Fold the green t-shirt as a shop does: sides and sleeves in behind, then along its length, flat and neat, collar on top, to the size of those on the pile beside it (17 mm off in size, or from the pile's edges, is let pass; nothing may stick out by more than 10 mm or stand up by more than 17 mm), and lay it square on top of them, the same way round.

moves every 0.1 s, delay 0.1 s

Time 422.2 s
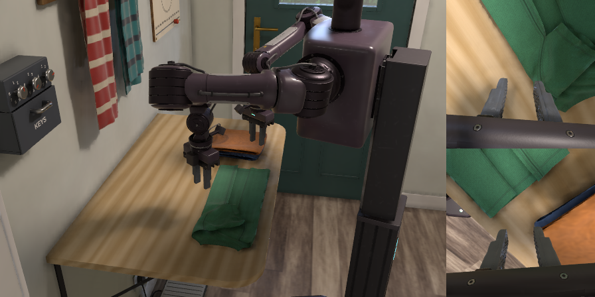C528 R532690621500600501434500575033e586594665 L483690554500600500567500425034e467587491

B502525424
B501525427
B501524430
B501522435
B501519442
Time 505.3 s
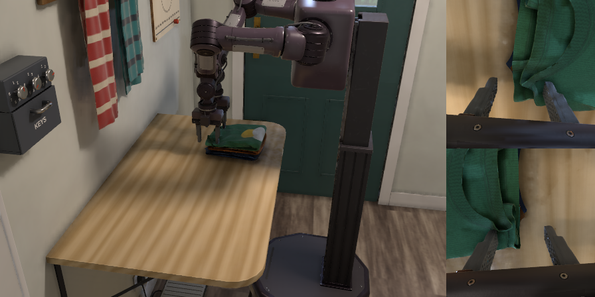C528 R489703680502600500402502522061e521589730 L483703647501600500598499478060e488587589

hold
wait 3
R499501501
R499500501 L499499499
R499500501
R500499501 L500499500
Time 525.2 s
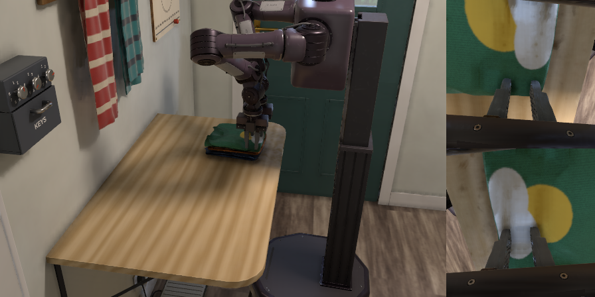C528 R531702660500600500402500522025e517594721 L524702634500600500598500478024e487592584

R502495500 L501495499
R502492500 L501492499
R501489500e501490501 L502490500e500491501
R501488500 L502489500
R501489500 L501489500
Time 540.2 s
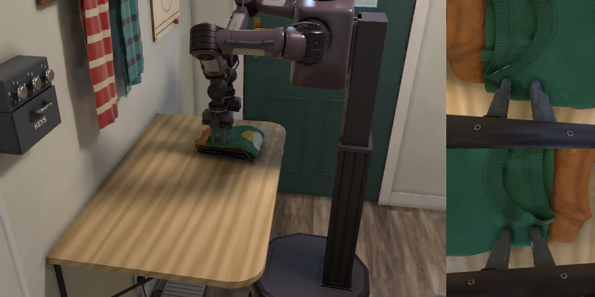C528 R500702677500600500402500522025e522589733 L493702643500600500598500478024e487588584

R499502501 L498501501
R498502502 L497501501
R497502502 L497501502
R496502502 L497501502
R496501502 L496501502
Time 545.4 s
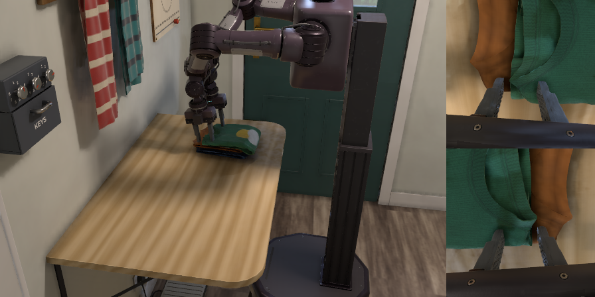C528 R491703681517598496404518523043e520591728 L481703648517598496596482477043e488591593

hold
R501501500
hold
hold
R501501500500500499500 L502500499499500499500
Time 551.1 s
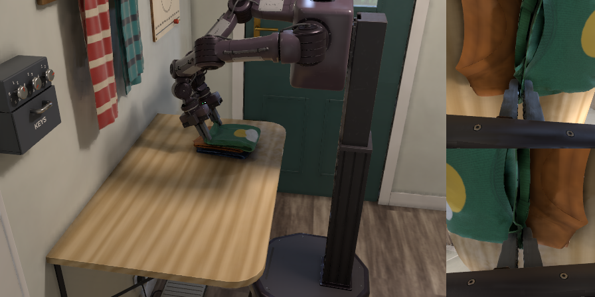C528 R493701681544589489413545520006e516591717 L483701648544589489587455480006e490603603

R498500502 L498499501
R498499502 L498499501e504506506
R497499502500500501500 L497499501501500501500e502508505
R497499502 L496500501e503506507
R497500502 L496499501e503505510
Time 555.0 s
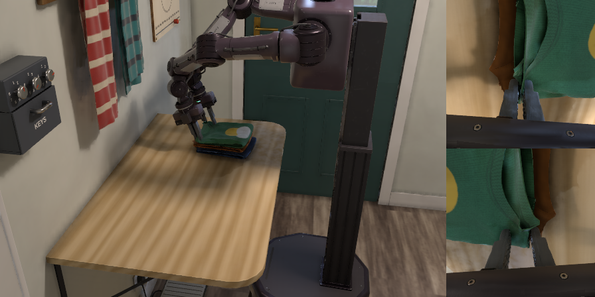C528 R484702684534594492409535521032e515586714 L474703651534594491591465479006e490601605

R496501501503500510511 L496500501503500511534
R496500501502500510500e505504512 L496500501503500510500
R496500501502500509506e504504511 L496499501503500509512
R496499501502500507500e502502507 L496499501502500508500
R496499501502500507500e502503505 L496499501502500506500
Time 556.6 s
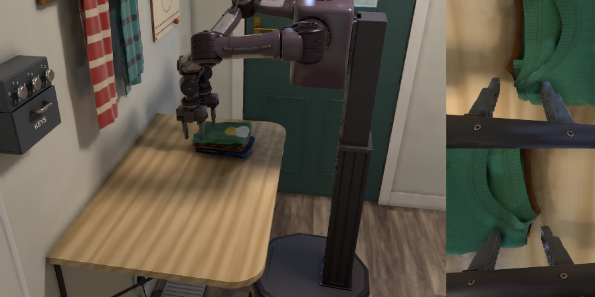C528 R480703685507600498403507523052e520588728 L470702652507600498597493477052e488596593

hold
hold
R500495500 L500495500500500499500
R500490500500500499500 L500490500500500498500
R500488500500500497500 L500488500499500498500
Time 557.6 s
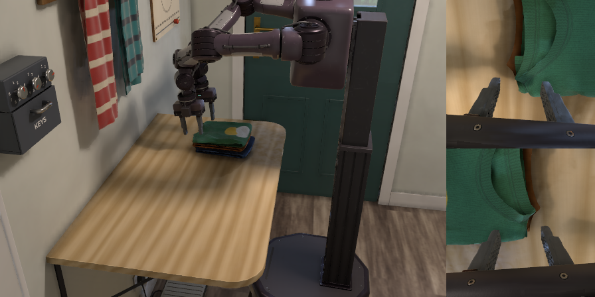C528 R479697685515599496404516522052e519586726 L469697653515599497596484477052e488594596

R503501499499500494500 L505500497498500494500
R504501498498500493531 L506500497498500493531
R504500497498500493500 L507500497498500493500
R503500498499500493500 L507500498498500493500
R503500498499500496500
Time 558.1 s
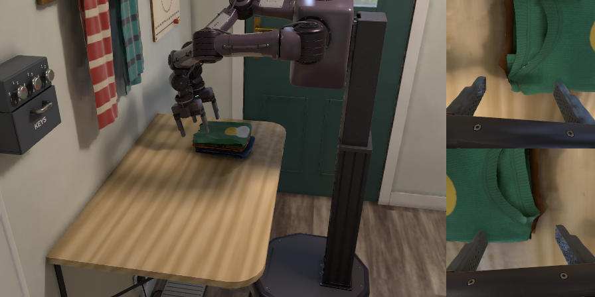C528 R480698685528596494407529522089e517589720 L472697652528596493593471478089e489596601

Le502510503
R502499500500500500511 L502499498500500500511
R502499500500500498500 L504501498499500498500
R503500499499500496500 L504501498499500496500
R503501499499500497500 L504500499499500496500
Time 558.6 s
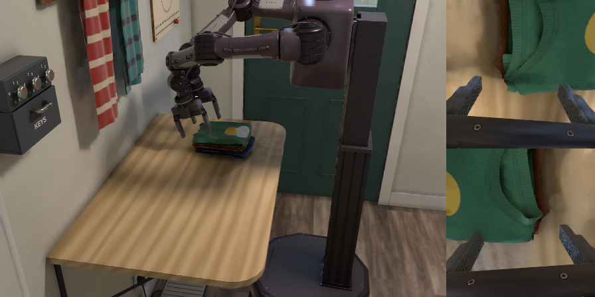C528 R481698684532594492408533521100e516590718 L472698651532594492592467478100e489599602

L502499499e504510507
L502499499500500500500e502513503
R502500499500500498503 L503500498500500499503
R503500499499500497500 L504501498499500498500
R502501499499500498500e497501490 L503501499499500498500
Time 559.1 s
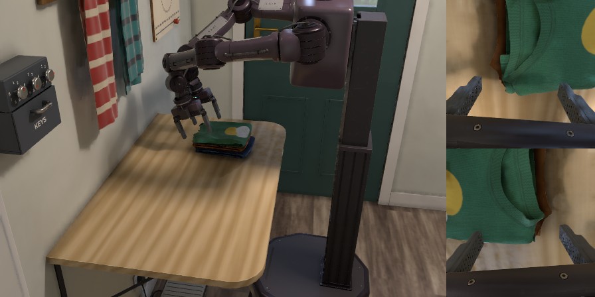C528 R481698684535593492409536521100e515591716 L473698651535593491591464479100e490603604

Re498496490
L502499499500500500505
R502499500500500499500e498498491 L502500498500500499500
R503501499499500497500e497499486 L503501498500500498500
R503502499e497498488 L504502499499500498500
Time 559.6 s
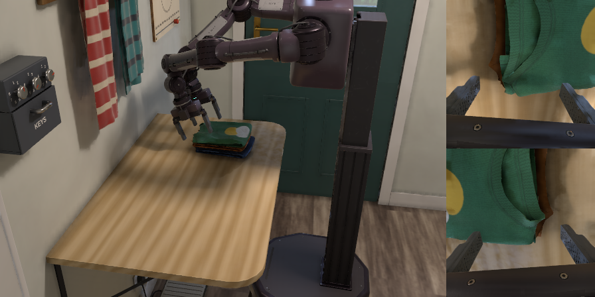C528 R482699684538592491410539521103e514589712 L473699651538592491590461479105e491604606

R502501500500500499503e498497490
Re498494490 L502499499500500500500
Re498491491
R502499499 L502499498500500499500
R503502499500500498500 L503503498500500498500
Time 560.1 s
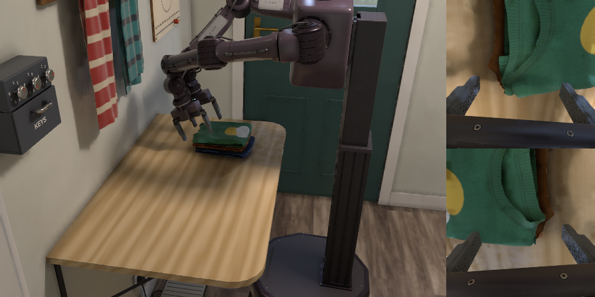C528 R482700684539592491411540521106e514584709 L474699651539591490589460479105e492604608

R503504500499500497504 L504504499499500498505
R502505500499500498500 L503504499499500498500
R502503499 L502503500500500498500
hold
hold
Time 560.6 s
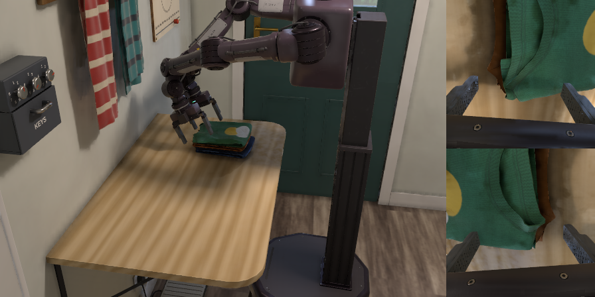C528 R482702684542590490412543520110e514587707 L474702651543590490587456479110e494606613

R502499500
hold
L503499498
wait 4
R502499499 L505498497
hold
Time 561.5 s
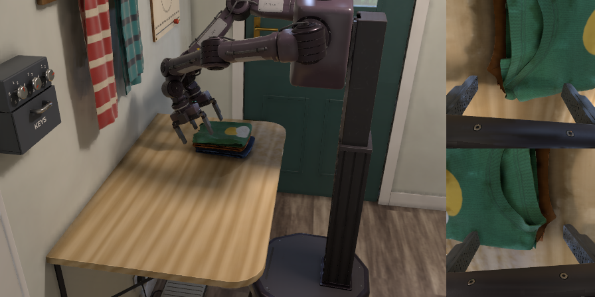C528 R482702684542590490412543520110e514587708 L474702651543590490587456479110e493606612

hold
hold
hold
R503499500e500507500 L505499499e500496502
R505499499e499508503 L507499498
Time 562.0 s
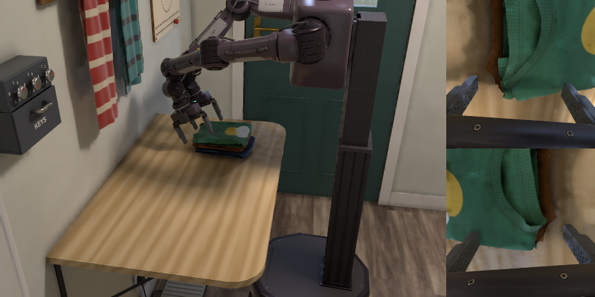C528 R483701684542590490412543520110e514587708 L475701651543590490587456479110e493604611

R506499499 L507498497
R506499499 L507499497
R505499499 L507499497
R505499499e499507502 L507499497
R505499499 L507500498
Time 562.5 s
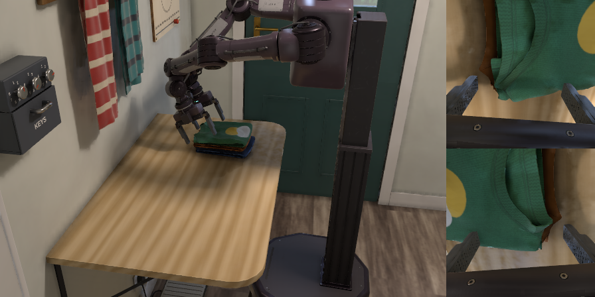C528 R485701683542590490412543520110e514588711 L477701650542590490588456479110e491603607

R506500499 L507500498
R506500498 L507499497
R505499497e499508501 L506499497
R505499497 L505499497
R505500497500500499500 L505499497
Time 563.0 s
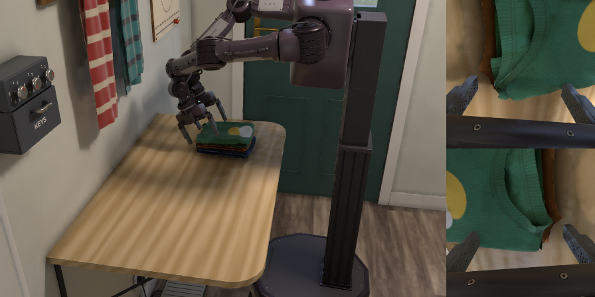C528 R487701682542590490412543520110e515590713 L480701649542590490588456479110e490603604

R505499497 L505499496
R505499497e500508500 L505499496
R505499497e501509502 L504499496e499496502
R505500497e500506500 L504499497e501494502
L503499498e500497504
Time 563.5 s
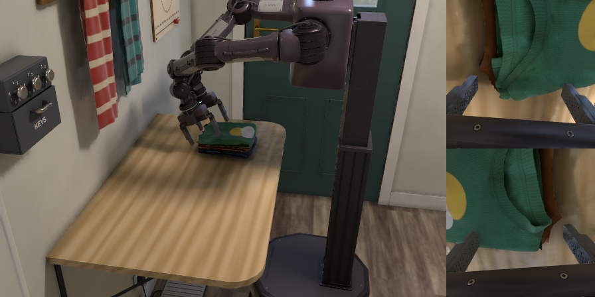C528 R489701681542590490412543521110e515592715 L481701648542590490588456479110e490602601

R503500499
hold
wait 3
L501499499
L500500500
hold
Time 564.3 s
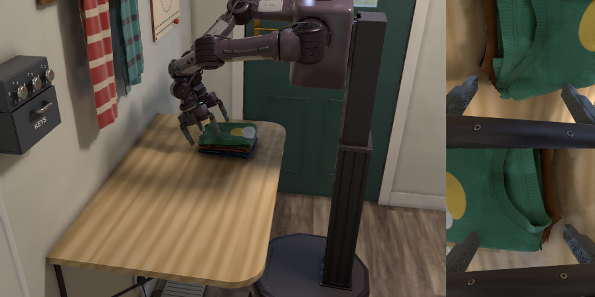C528 R489702681543590490412544521110e515592715 L481701647543590490587456479110e490601602

hold
L502499499
hold
hold
Re498495493
Re497488490
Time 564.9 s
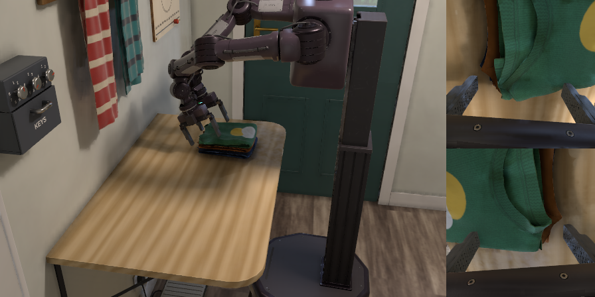C528 R489702681543590490412544520110e515591714 L481702648543590490587456479110e490602602

Re497488489
R501499500
R501502500499500498500 L502502499499500499500
R502505500499500497500 L502504499499500497500
R502504500499500497500 L502504500499500497500
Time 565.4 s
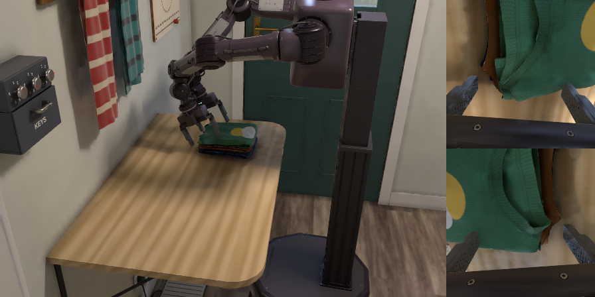C528 R489703680545589490414546520110e514589710 L481702648545589489586454480110e490603604

R502502500e499504493 L502503499499500498500
R503502499500500499500e499501493 L503502500e504500510
R503501500e499501494 L504501499500500499500e503497508
R503500499 L504499498e502497504
R504499499 L505499498e501498501
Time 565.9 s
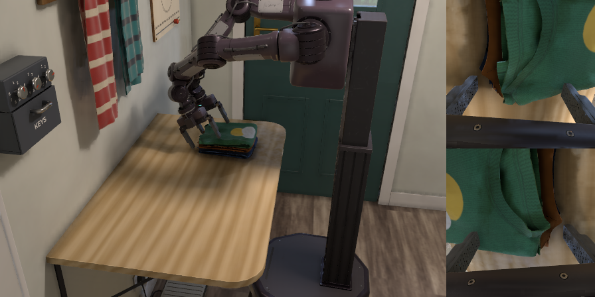C528 R490704680547588489415548520110e514589709 L482704648547587489585452480110e491602607

R504499499 L505500498e501497501
R504499499 L505500498
R505499499e500506502 L505499498
R505499499e501508503 L506499498
R505500499 L506499498
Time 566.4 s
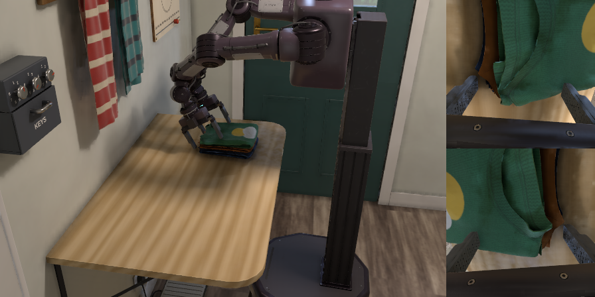C528 R491704680547588489415548520110e514590711 L484704647547588489585452480110e490601605

R506500499 L505499498
R506499499 L505499498
R506499498e500507502 L506500498
R505499498e501510503 L507500498
R505499499 L506499498
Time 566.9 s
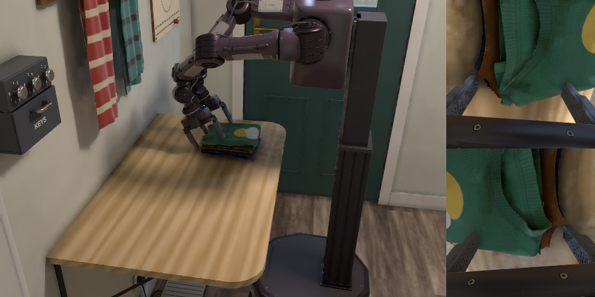C528 R494704679547588489415548520110e515592713 L486704646547588489585452480110e490600603

R506500499 L506499498
R506499498 L506499498
R506499498e501507502 L507500498
R506499498e501509503 L507500498
R506500498e500506501 L506499498
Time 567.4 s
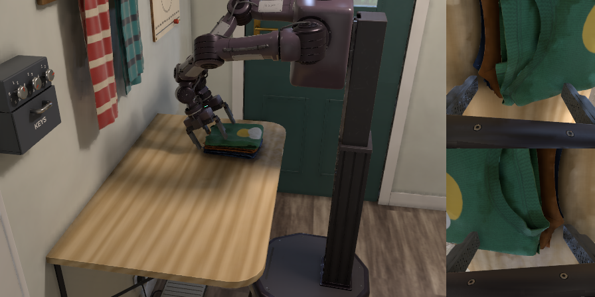C528 R496704679547588489414548520110e515593716 L489704646547588489585452480110e489600601

R507500498e501504501 L506499498
R507499499e502506503 L507499497
R507499498 L507499497
R507500498 L507500498
R506500498 L505500498
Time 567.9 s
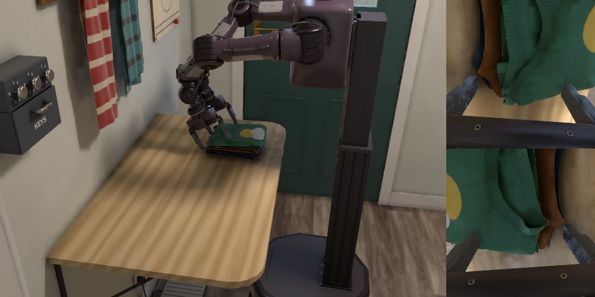C528 R499704678546588489414547520110e516595719 L491704645547588489585452480110e489600598

hold
R503500499
hold
hold
R501497500 L500496500
R499494500 L499493500500500501500
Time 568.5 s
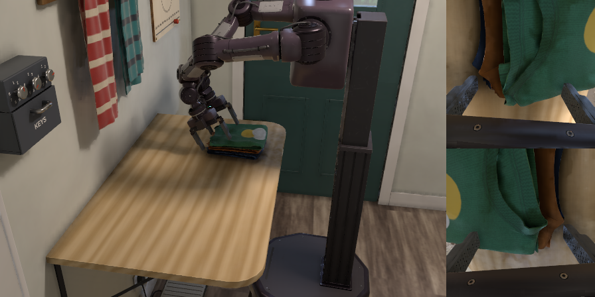C528 R499704678546588489414548520110e516594719 L491704645547587488585452480110e489600598

R498492500500500501500 L498492500
R498492500 L498492500501500501500
R499491501500500502500 L499491500501500502500
R500490500 L500490499501500503500
R501489500501500503500 L501489500501500503500
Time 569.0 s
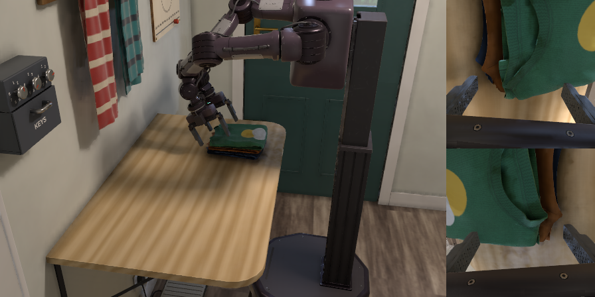C528 R498699678544589489413546520110e517591721 L490699645544589490587455479110e488597595

R501488500501500504497 L502489500501500503497
R502487500501500504500 L502487499501500504500
R502486499501500504500 L502486499501500504500
R503486499502500505500 L503486499501500505500
R503486500502500505500 L503486500501500506497
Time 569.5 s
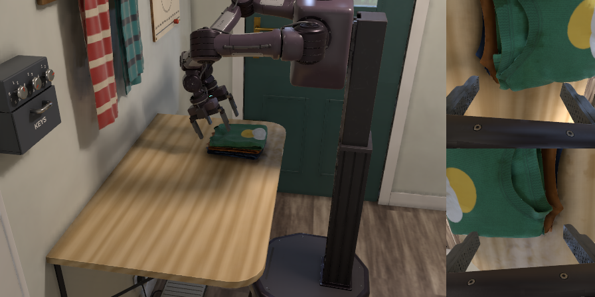C528 R498692678537593491410537521107e519586727 L491692645537593491590462479107e487592589

R503488500501500505497 L503488499501500506500
R503490499501500506500 L503489499502500505497
R504491499501500506497 L503491500502500505500
R504492499501500506500 L504493498501500506497
R505493499502500506497 L506493497501500506500
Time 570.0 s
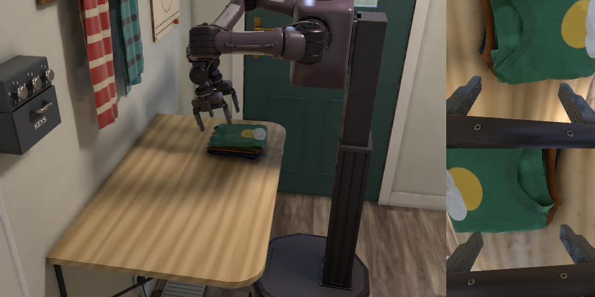C528 R500687678526596493406527522101e522581732 L492687644526596494594473478098e487588583

R507494499502500506500 L507493497502500506497e501493492
R508494498501500506497 L508494496502500506500e501493492
R508494498501500506500 L508495495501499506497
R509494498502500506497 L509495495501499506500
R511495498502500506500 L510495494502500506497
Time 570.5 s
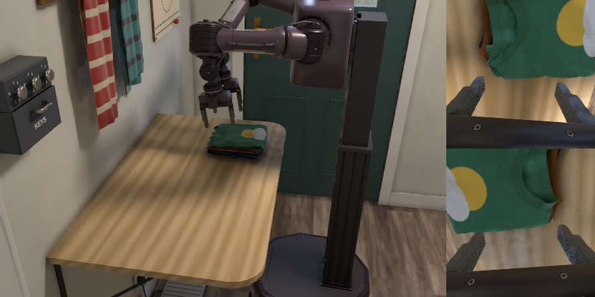C528 R503684677514599496404515522092e525578736 L496684642514599496596485478092e488585578

R511496498502500507497 L511496494502500507500
R512497497502500507500e502494501 L512497494502500507497
R513498497502499507497 L512497493502500507500
R512499497502499507500 L511498493501500507497
R507499498501500504497 L507499496501500504500
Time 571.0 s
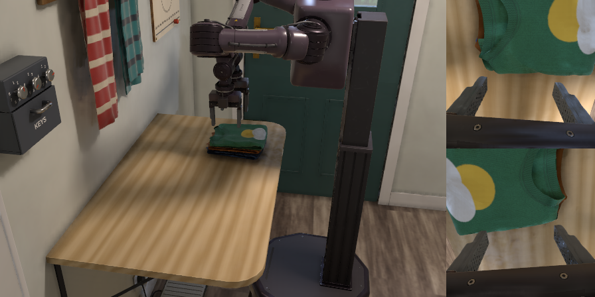C528 R510682676501600500402501522086e527576737 L502682639501600500598499478083e489584573

L503500499500500501497
R500499500500500500497
L501500500500500500497
R501499500500500500497
L501499499500500500497
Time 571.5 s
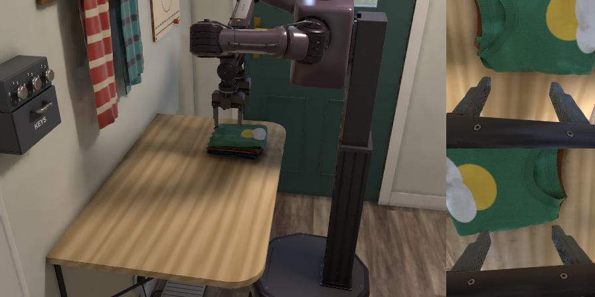C528 R510682676500600500402500522077e527576737 L502682639500600500598500478077e489584573

R502500499500500500497
L501499500500500500497
R501500500500500500497
L501499500500500500497
R501499500500500500497
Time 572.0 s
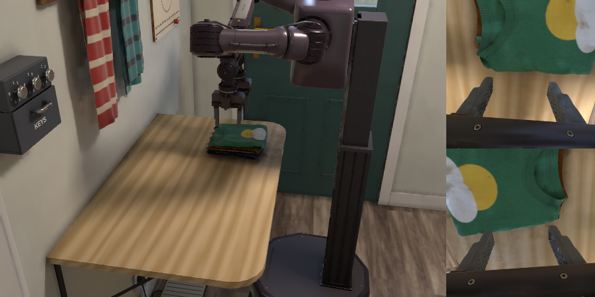C528 R510682676500600500402500522071e526576737 L502682639500600500598500478068e489584573

L501500500500500500497
R501499500500500500497
L501499500500500500497
R501500500500500500497 L501499500
L501499500500500500497
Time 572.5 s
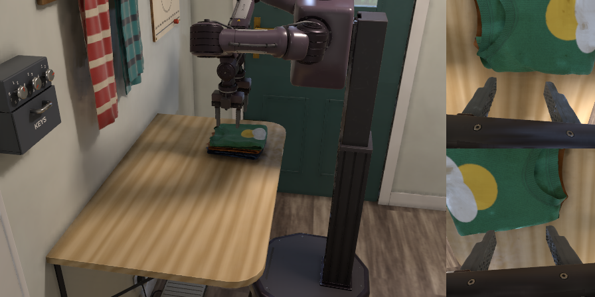C528 R510682676500600500402500522062e527576737 L502682639500600500598500478062e489584573

R501499499500500501497
L501500499500500501497
R501499500500500500497
L502499500500500500497
R501500500500500500497
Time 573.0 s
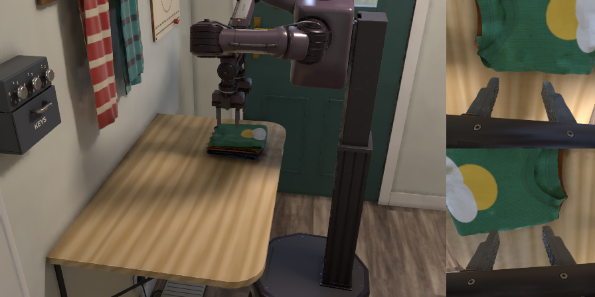C528 R510682676500600500402500522056e527576737 L502682639500600500598500478053e489584573

L501499500500500500497
R501500500500500500497
L501500500500500500497
R502499500500500500503 L501500499501500500503
R506502505497500501500 L503503494503500499500
